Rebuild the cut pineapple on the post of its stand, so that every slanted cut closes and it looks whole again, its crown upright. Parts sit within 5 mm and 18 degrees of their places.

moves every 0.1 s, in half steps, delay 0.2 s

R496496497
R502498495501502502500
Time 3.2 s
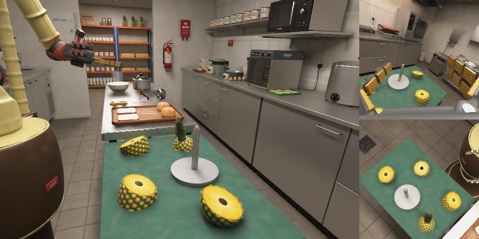C519 R440510446588507454459465416132e357419422

R510504493503504501500
R526510485504508504500
R542518477507512510500
R557524467511516513500
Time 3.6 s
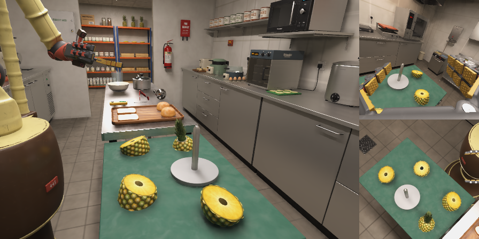C519 R441511445587508452457465417132e358419422

R572532460513520516500
R580536455513522518500
R582538454515522517500
R581538453515520517500
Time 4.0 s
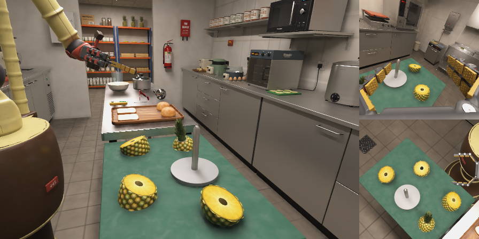C519 R456518438578521442450467420132e363419425

R580538449517518516500
R577538448517518516500
R577538448516518514500
R578540450518516513500
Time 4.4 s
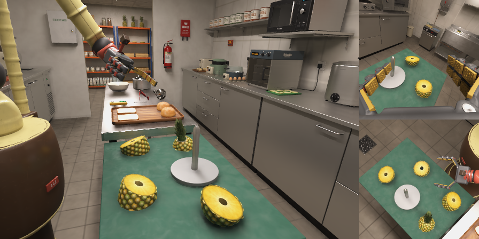C519 R474527427564538433441469425132e375421429

R577542448518516513500
R576542446518514513500
R575546444520514512500
R572546444521514512500
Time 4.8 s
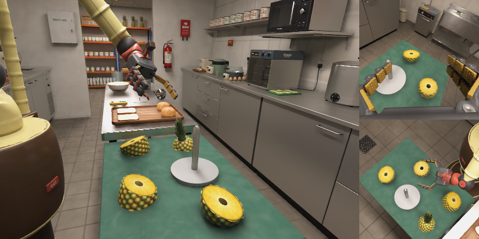C519 R491537416550552431434471430132e389424430

R570548443521512512500
R567550442521512510500
R565554443521512510500
R563556444521510507500
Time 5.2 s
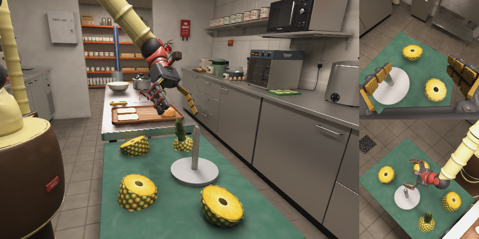C519 R508549405537567435429475434132e405429427

R561558443521508507500
R557560440521508507500
R553566440521508505500
R547570443520506504500
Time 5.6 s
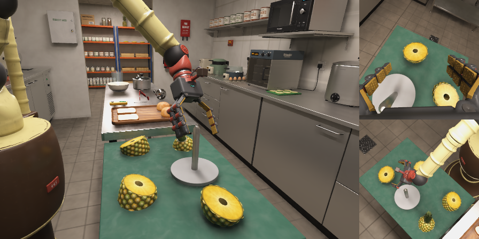C519 R521562392526579444425480437132e420438421

R542572445517504503500
R534566452513504503500
R523558462
R513542473
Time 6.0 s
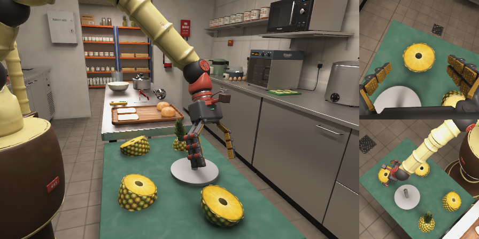C519 R532579380520587454423485439132e434449412

R504526485
R499510494
R496502497502500499500
hold
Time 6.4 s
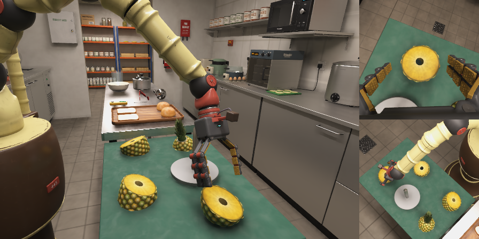C519 R535587376519587455422485439132e440456409

hold
hold
hold
hold
R496494497
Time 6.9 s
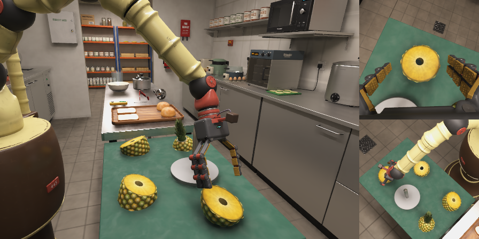C519 R535588376519588456422486439132e440456408

hold
R496494497
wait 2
R494502501
R490506503
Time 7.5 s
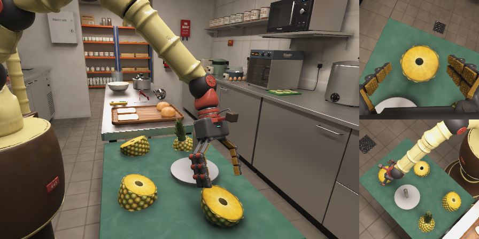C519 R535587375519588456422486439132e440456408

R489516501
R492524497
R496536488
R505540479
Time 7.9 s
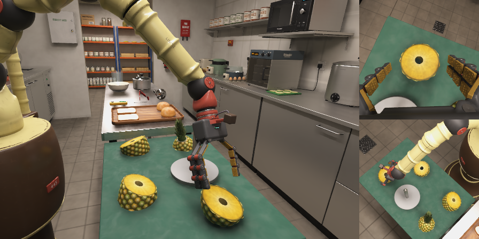C519 R533589376519588456422486439132e440457408

R506536477
R506530481499498498500
R504520487
R501516488
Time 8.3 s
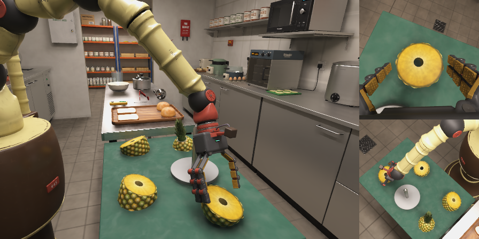C519 R534598373519588456422486439132e444463406

R500508491
hold
R499498498
hold
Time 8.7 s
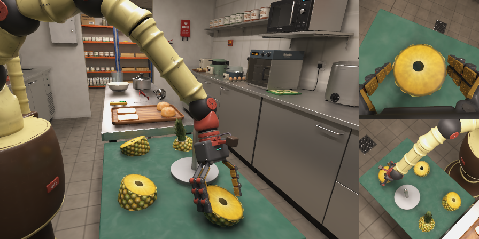C519 R535602370520587455423486438132e446466405

hold
hold
R496498497500500500478
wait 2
R499496498
hold
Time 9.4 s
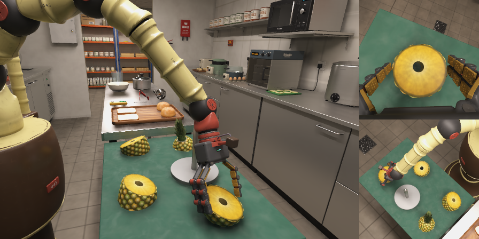C519 R535603370520587455423486438132e446466405

R497496499
hold
hold
hold
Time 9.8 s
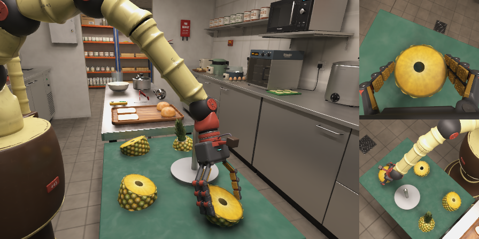C519 R535603370520587455423486438119e446466405

hold
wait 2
R496492497500500500490
R496484497
R499468498
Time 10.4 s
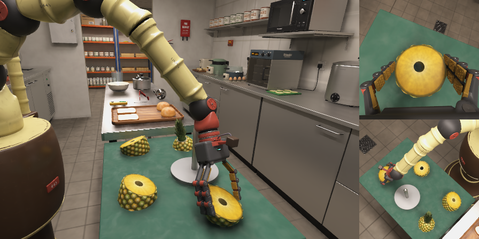C519 R535602370520587455423486438116e446466405

R500450500
R496432504499490498500
R491424509498478496500
R491430513497470495500
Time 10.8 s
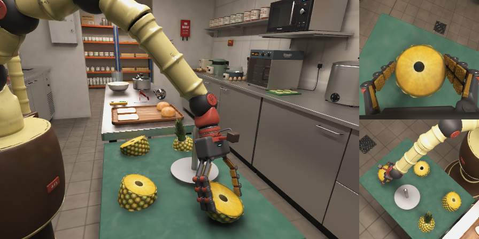C519 R535597370520587455423486438116e444463405

R492444515496466493500
R494456519497464495504
R493460521497464495500
R491462522496464496500
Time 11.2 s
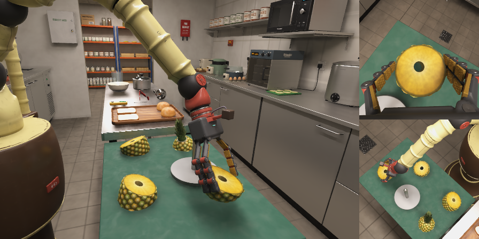C519 R534584373533585459437487423115e434451406

R488464521496464496500
R489464523498464496500
R488466526498462496500
R490466525498462496500
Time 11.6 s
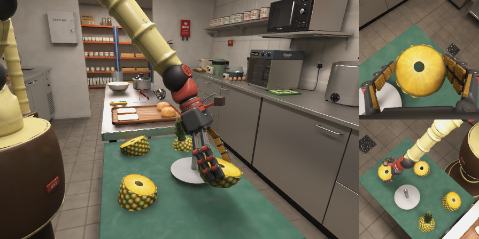C519 R533576378546583468460487409116e426443405

R488466526499464498500
R488466529499464498500
R488468529497464499500
R489474523497470499500
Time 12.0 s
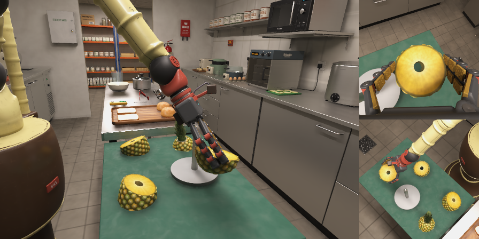C519 R532570384556581482487487402116e419437404

R493480517500478500500
R492484515500482500500
R490486516500482500500
R488480521500476500500
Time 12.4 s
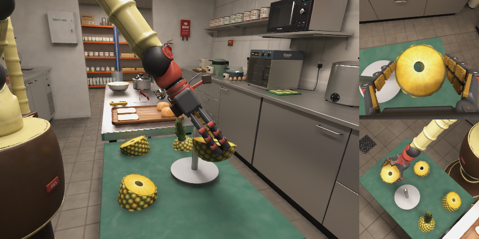C519 R531564389559580494509485402116e418430402

R485474528498470501500
R485472532497466504500
R484470535497464504500
R484468535497464504500
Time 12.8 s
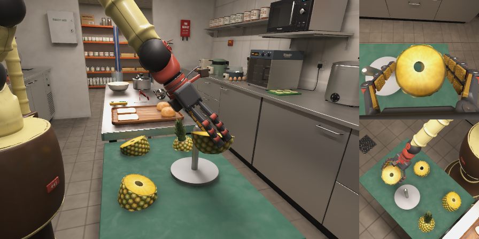C519 R529560394559580504527484405116e415426401

R487466536496464502500
R485466537496462502500
R486468538497462504500
R486468538497462504500
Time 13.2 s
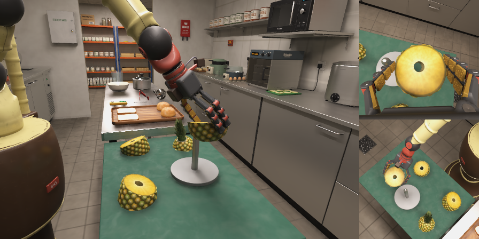C519 R527554402555582518552483416116e412424401

R486470538497464504500
R486474538497464504500
R487476540496462504500
R485484541496462504500
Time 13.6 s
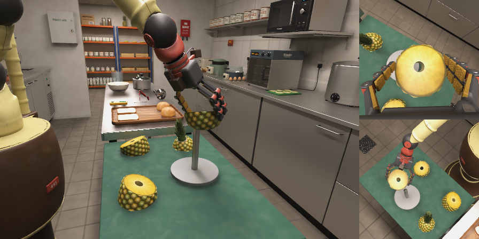C519 R524548411545584530574483435116e410423402

R485490541497464504500
R486502534497468504500
R488514526497474504500
R492520515499484503500
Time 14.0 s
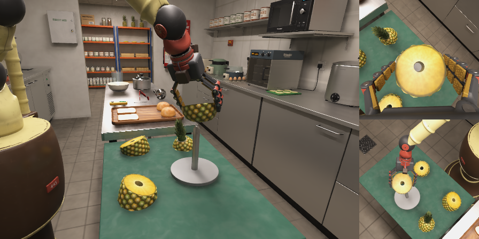C519 R521546421533586539590485459116e412424403

R496518504
R497506499502498499500
R496498497
hold
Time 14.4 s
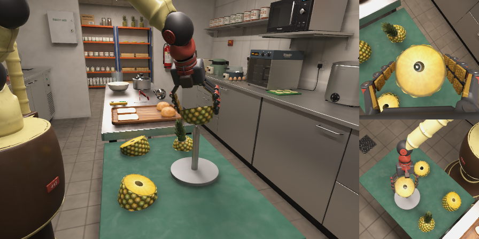C519 R520551425525587541595486471116e416426404

hold
hold
R499496498
R499500498501498502500
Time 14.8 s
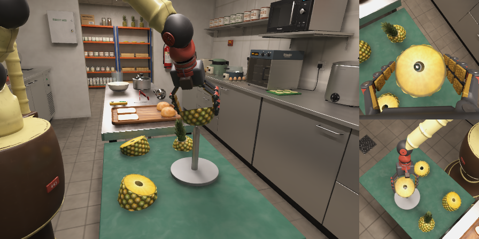C519 R520551425525587542595486472116e416427404

R501506497501496502500
R501512497501496502500
R498516496
R496516497
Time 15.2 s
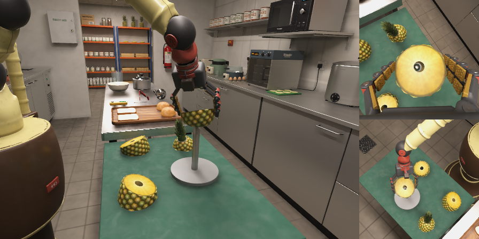C519 R520553425523587543596487473116e418428404

R496520497
R496526497
R496540497
R499554498
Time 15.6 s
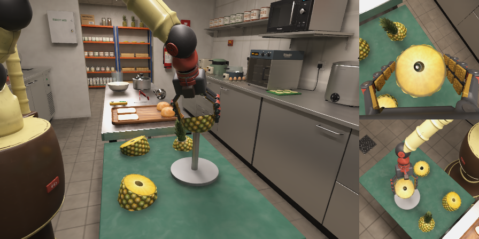C519 R520558425523587543596488474116e421430403

R501560497
R501560497
R501560497
R501562497
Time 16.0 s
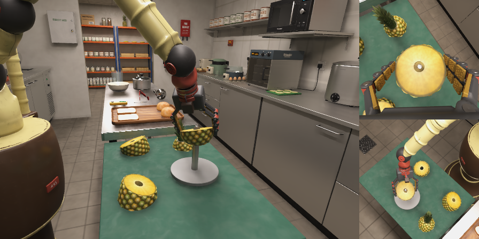C519 R520571425523587543596488474116e427435403

R501562497
R503562496
R503558496
R503554496
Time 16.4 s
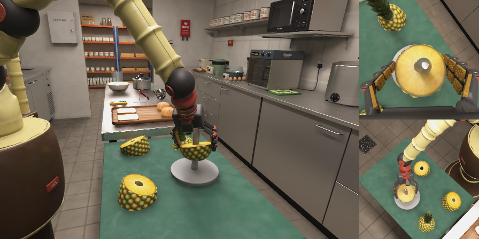C519 R520585425522587543596489474116e434442402

R503540496
R503526496
R503512496
R503502496
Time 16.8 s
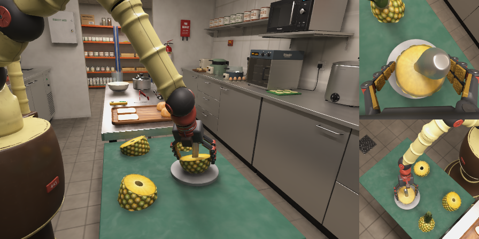C519 R520597425522587543596489474115e441450401

hold
R503502496499500498516
hold
hold
hold
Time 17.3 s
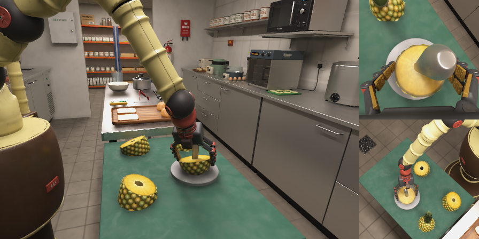C519 R520598425522587543596489474116e442452401

hold
hold
hold
hold
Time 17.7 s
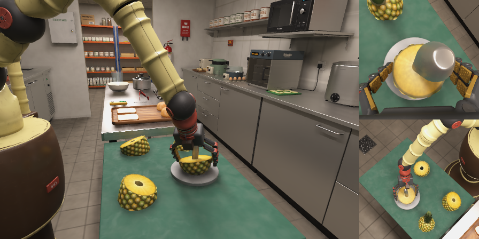C519 R521599424522588543596489474128e442452401

R496494500
hold
hold
R497496499
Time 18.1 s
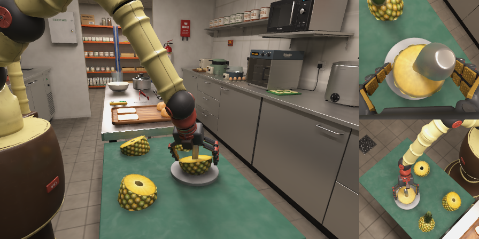C519 R520599424523587543596488474132e442451401

hold
hold
hold
R496492496
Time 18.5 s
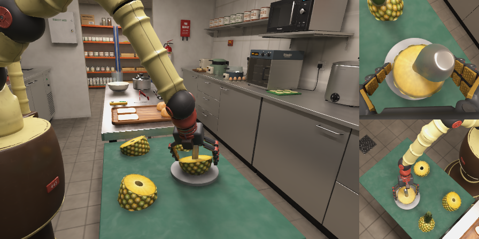C519 R520598425523587543596488474132e442451401

R495486494
R492476488
R489466483
R486454476
R482446473500504500500
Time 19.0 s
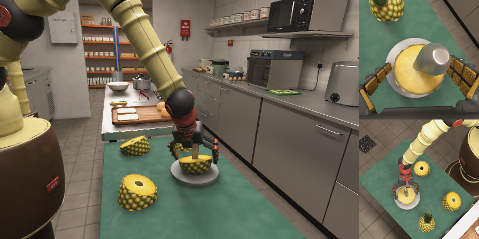C519 R520596423523587543596488474132e440450401

R471442479498516501500
R462440486496528502500
R455448496496534502500
R455460505497536504500
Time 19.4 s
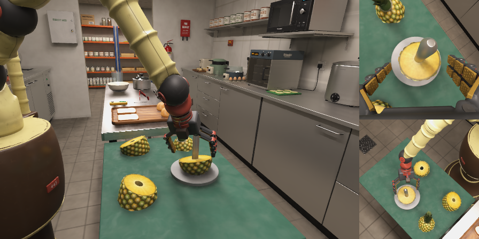C519 R516586419525588541594488468132e433441399

R457470513497536504500
R457472517497536504500
R454474523498536501500
R451476527498536501500
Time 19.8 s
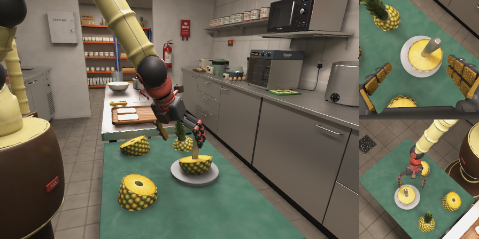C519 R507577419534589531582488445132e420430404

R449480532498536501500
R452482538500536500500
R449486541502536499500
R449488541502534499500
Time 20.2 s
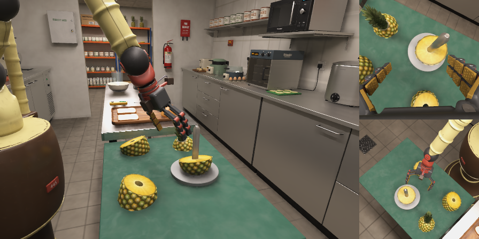C519 R497572425540590519564487424132e408422411

R452492538502528499500
R456496533502524499500
R459498530504524498500
R454498537503528496500
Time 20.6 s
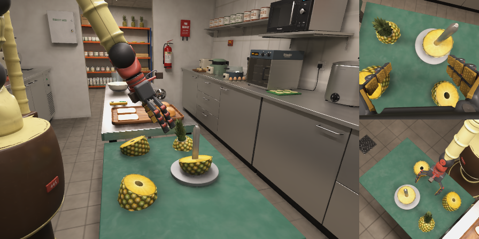C519 R487569434544589508542487410132e398418418

R443498547504532496500
R437498552506534495500
R437500552506534495500
R438504551506534495500
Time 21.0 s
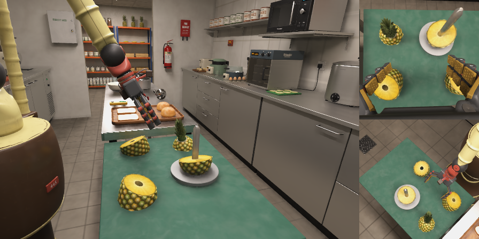C519 R477568443548588499521488403132e389419423

R439506553508534494500
R441508552508534494500
R439510548508534494500
R441512547510534493500
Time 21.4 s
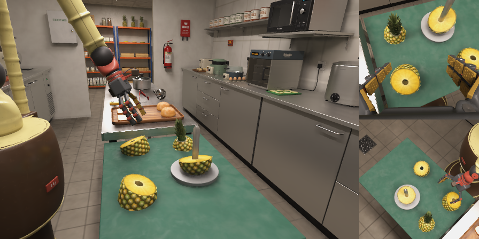C519 R464569454551585489493492401132e382420430

R443514547511534490500
R445520543509532491500
R450526539509532491500
R459534534509532491500
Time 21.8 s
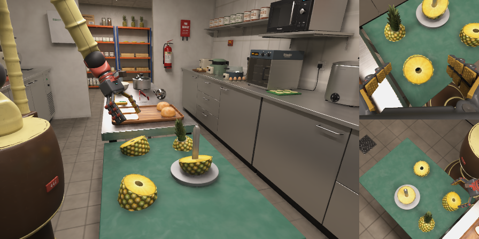C519 R451572465554582480467499406132e379423439

R467540528508532489500
R485546514507524492500
R504550500506514495500
R514538488504506498500
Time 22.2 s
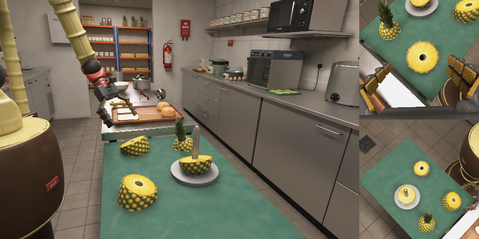C519 R442579473554579471444508417132e379431452

R512520487
R505506493
hold
hold
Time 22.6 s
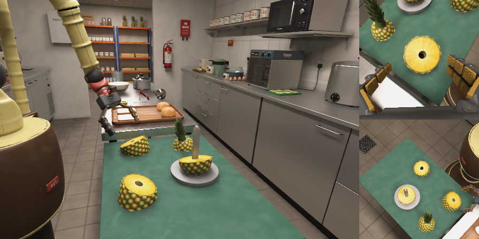C519 R445588472554578469439511422132e384437458

R500498496
R504500487
R512508479500498500500
R519518475
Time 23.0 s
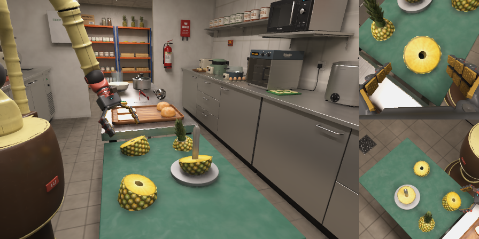C519 R445588471554578469439511421132e384437458

R524530477
R528536479
R525536483
R521532485
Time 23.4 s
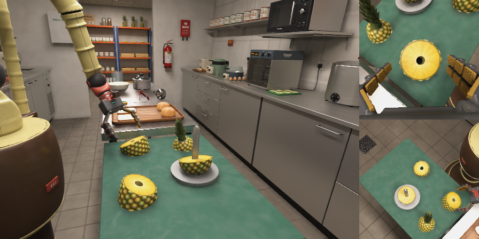C519 R449593467554578469440511421132e388440457

R516522487
R511514490
R506508495
R503504496
